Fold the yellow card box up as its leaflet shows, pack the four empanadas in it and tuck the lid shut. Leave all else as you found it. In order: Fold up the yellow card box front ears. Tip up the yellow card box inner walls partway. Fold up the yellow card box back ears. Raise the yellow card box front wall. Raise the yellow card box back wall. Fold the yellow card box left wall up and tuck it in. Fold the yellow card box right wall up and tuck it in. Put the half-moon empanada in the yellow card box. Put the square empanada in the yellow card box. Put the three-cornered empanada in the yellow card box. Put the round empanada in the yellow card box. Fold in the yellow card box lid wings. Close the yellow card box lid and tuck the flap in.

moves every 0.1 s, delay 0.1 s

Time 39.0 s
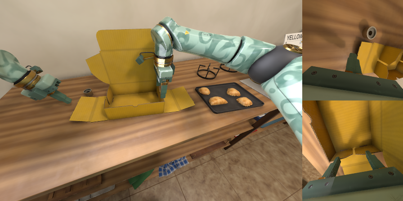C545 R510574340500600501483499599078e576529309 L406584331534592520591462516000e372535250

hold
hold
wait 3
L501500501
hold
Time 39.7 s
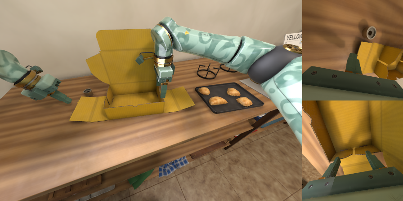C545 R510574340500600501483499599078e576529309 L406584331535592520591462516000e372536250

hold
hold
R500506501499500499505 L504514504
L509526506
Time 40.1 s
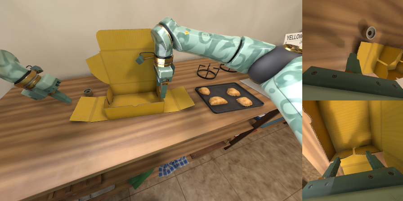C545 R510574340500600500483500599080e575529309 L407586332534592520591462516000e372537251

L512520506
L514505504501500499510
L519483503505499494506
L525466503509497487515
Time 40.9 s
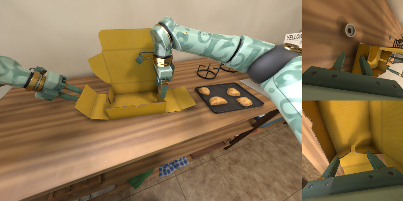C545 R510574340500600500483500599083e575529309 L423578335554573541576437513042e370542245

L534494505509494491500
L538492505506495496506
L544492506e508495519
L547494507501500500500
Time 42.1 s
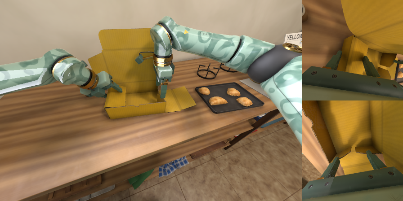C545 R510574340500600500483500599083e575529309 L456580340518587546595472516060e389529271

L494511499496500526500e531472519
L492510499497500520486
L491508499497500512500
L491505499499500505489
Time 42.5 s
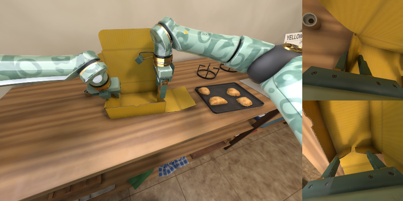C545 R509574340500600500483500599083e575529309 L453584340492591542599502516034e399521277

L492503499504500500500
L491503499507499497490
L493503499505499495490
L495504501502499495490
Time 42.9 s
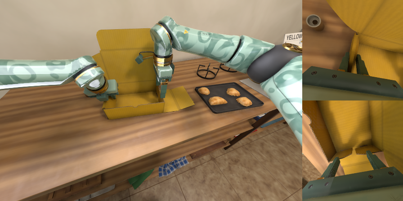C545 R509574340500600500484500599082e575529309 L451584340496587548599496516020e394523274

L496504501501499495490
L497505501500500497491
L498505501499500504492
L498505501498500510492
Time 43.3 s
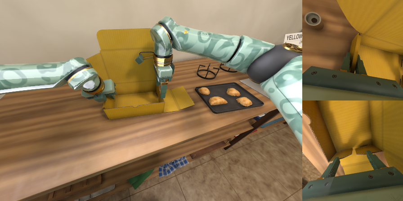C545 R510574340500600500484500599082e575529310 L450584340498587549598493516015e392524274

L498505501498500508492
L498504501499500503492
hold
hold
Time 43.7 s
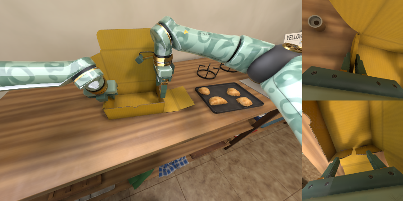C545 R510574340500600500484500599082e575529309 L450584340494587549599498516014e394523275

hold
hold
L498504501499499502510
L498504501499499502504
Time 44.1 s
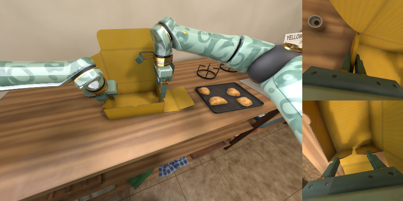C545 R510574340500600500484500599082e575529309 L450585339492587548599499517024e395523275

hold
hold
L500500500
L500502500500501499500
L500505500500501498500
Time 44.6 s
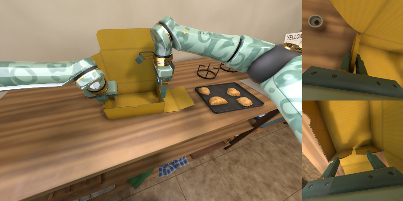C545 R510574340500600500484500599082e575529309 L450585340492587548599500517018e395523275

L500506500
hold
hold
L499501500500499500482
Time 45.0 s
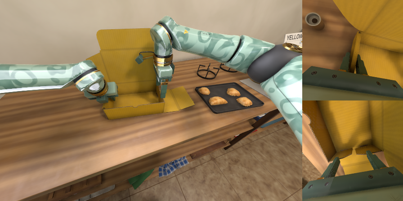C545 R510574340500600500484500599082e575529309 L450587339494587548599498516018e394524275

hold
L499501501
hold
hold
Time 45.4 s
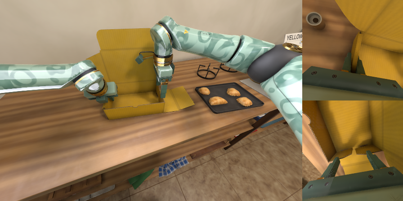C545 R510574340500600500484500599082e575529309 L450587339493588548599498517010e394524275

L501501501501500498500
L501502501501500495500
L500502501502501493500
L501502501502501492510
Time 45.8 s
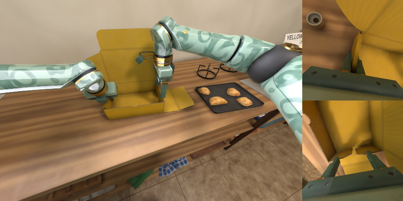C545 R509574340500600500484500599082e575529309 L450587339494588548598497517010e393525274

L501499501502501496503
L502496502502501502500
R501508500500500500500 L501495502501500505500
L500496502501500505500
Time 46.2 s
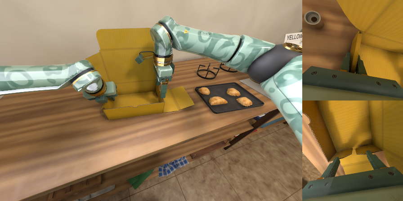C545 R510574340500600500484500599082e575529309 L450586339495587549599497516016e394524275

L499498501
L499498501
hold
L499499501501500501492
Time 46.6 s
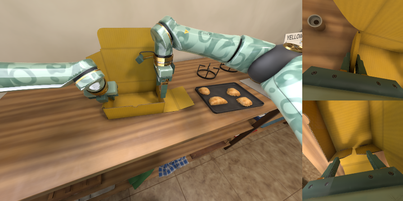C545 R510574340500600500483500599082e575529309 L450585339492587549599500516016e395523275

L499499501501500501492
L500499501501500500493
L501499501501500500495
L501499501501500500495
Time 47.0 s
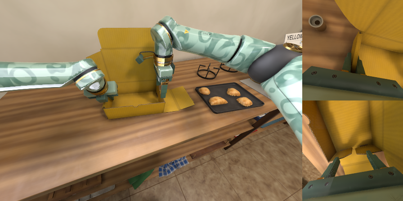C545 R510574340500600500483500599082e575529309 L450585339492587548599501516010e395523275

L501499501501500500495
hold
hold
L501505501501500499508
L501510501
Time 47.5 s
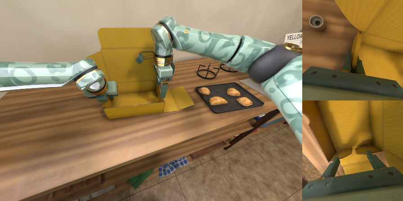C545 R510574340500600500484500599082e575529309 L450586339492587548599500516010e395523275

L501512501501500500500
L501513501
L501514501
hold
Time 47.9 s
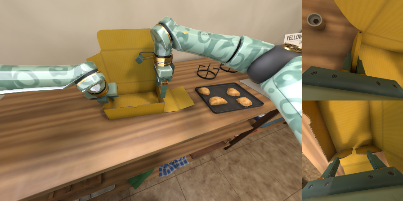C545 R510574340500600499484500599083e575529310 L450587340492587548599500516011e395524276

L501513501
hold
R501508501
L501512501502500502535
L498512501501500507500
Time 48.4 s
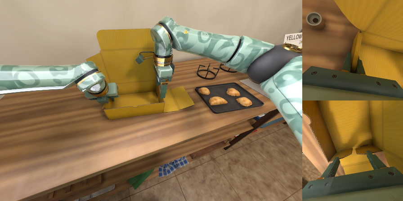C545 R510574340500600499484501599082e575529310 L450588340492588548599500516014e395524276

L495512501500500514500
L494511501501500517500
L494510501502499517500
L495511501502498512500
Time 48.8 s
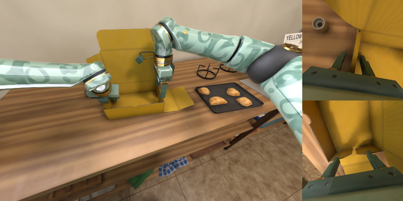C545 R510574340500600499484501599082e575529310 L448588339476587544597520513045e402519279

L498511502
hold
hold
L502508503506498497500
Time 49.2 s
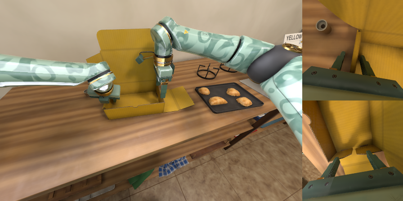C545 R510574340500600499484501599082e575529310 L447588339474587542597522513045e403519280

L505503504507498490484
L506498504507498487500
L506493503507498487465e484505490
L504493502505499492500e490502493
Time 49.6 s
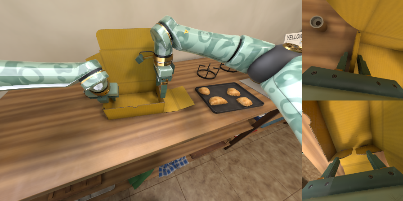C545 R510574340500600499483501599082e575529309 L450586339490587547599503516009e396522276

hold
hold
hold
hold
L502504501502500499509
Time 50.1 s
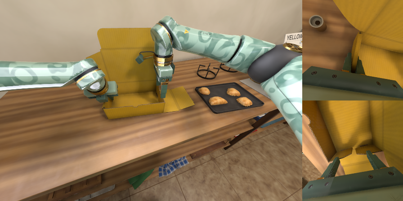C545 R510574340500600499484501599082e575529309 L450585339491587548599502517009e395522275

L502509501
L501511501
L501513500
L501513500
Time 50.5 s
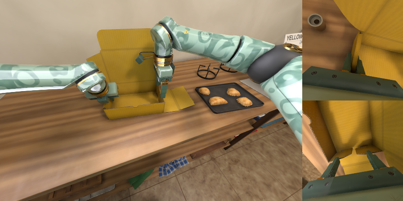C545 R510574340500600500484500599082e575529310 L450587340491587549599500517010e395524276

hold
L501512501
hold
hold
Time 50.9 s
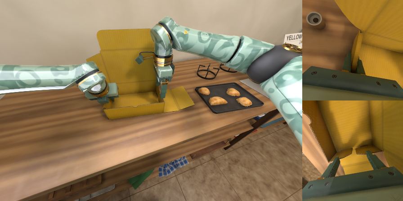C545 R510574340500600499484500599082e575529310 L450588340492588547599500517010e395524276

L501511501502501501536
L498511501502501507500
L495510501501501513500
L493510501501500517500
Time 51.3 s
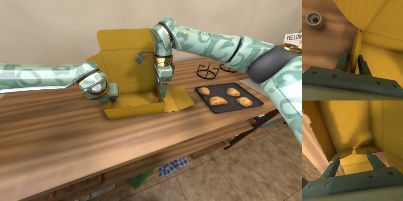C545 R510574340500600499484500599082e575529310 L449588339487588546599506515046e398522278

L493509501502499517500
L495509501502499511500
hold
L498510502504498503500
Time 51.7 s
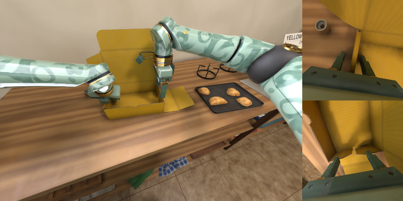C545 R510574340500600499484500599082e575529310 L447588339474586543597522513046e403519280

hold
L499510502
hold
L499509502504498502490
L502508502505498496500
R502506501500501500488 L505507503506498490500
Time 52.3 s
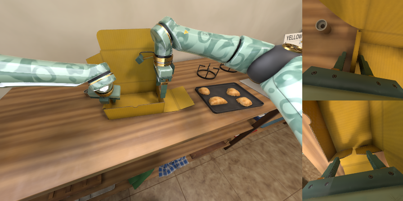C545 R510574340500600499484501599082e575529310 L448588339477587544597518514036e401520279

R508498501499509503500 L506506503506499487500
R517489502498519506470 L505506503506499487492
R526487503497528509500 L503506503505499493500
R531492503496534511460e539518489 L500506502504499498485
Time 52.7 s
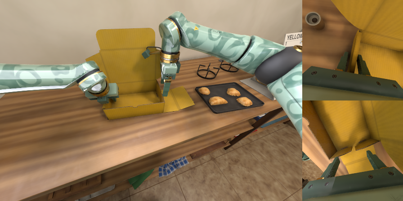C545 R517570340491600498510503599083e584531307 L450588339492588547599500516028e395524276

R535497504495537512460e541524486
R535499505494538512460 L499507501503500501495
R535503508494538511477
R537508512493537509480
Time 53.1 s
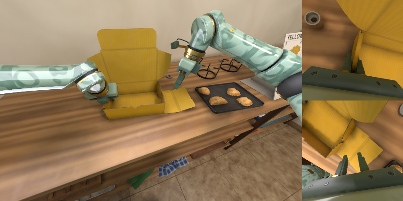C545 R532569343472596501561517577019e602541300 L450588339493588547599500516010e395525275

R537516517492535508500
R537524522491534507490
R537528524490534506500
R534527523491532505500 L499507501
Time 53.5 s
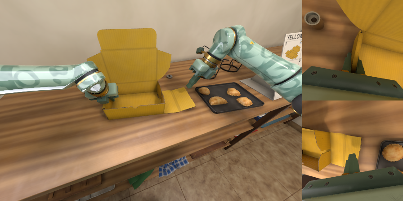C545 R549579352462593505588534532000e610549293 L450588339493588547599500516010e394525275

R521517515495519503500
R506506505
hold
R499500500
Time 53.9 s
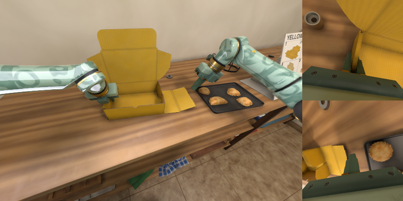C545 R554583356461592507591538515000e612551291 L450588339493588547599500516010e395525275

hold
hold
R499500500
hold
R499500500
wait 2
R495513496500502500500
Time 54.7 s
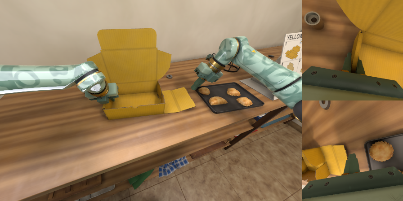C545 R554583356461592507591538515000e612551291 L450588339493588547599500516010e395525275

R489525493
R486520494500501500500
R485505496500501501510
R481483497502502508506
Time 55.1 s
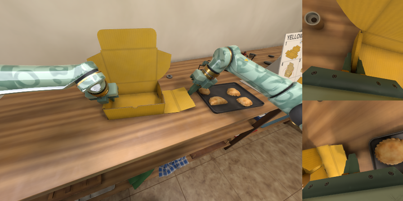C545 R548590353461592509592538513000e611555291 L450588339493588547599500516010e395524275

R477467497505503515517
R474472496506504519500
R478483497507505519540
R477491497507507518500e504524486
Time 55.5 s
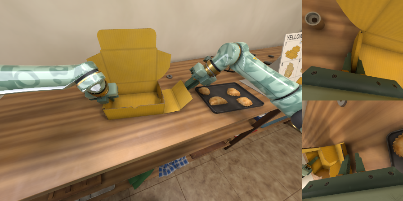C545 R539578352440578520580559511042e614559287 L450588339492588547599500516010e395525275

R472496497506507515520
R466495496506506510500
R462492495505504506506
R456492494
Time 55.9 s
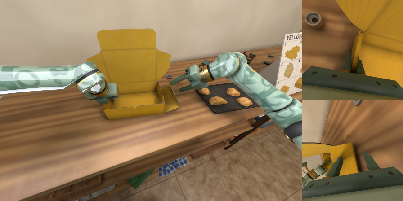C545 R525575350431565532570570510068e611568286 L450588339492588547599500516010e395525276

R453494493501500500500
R462497495501500497500
R472499496501500493500
R478505497501500485500
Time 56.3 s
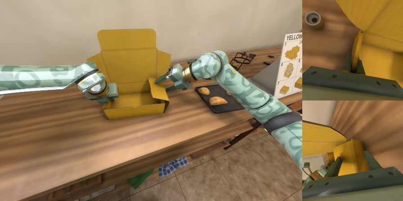C545 R508573347434567534573567510069e601567294 L450588339492588547599500516010e395525276

R483511498502499479500
R490514499503499476500
R496515500503500475492
R501514500504500473500
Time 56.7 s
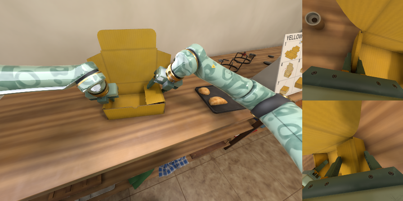C545 R503579347460584537592538513061e590556304 L450588339492588547599500516010e395525276

R504512501504500472486
R506510501503500475500e476463512
R506509501502500481490e482467508
R509507502501500489487e492479503
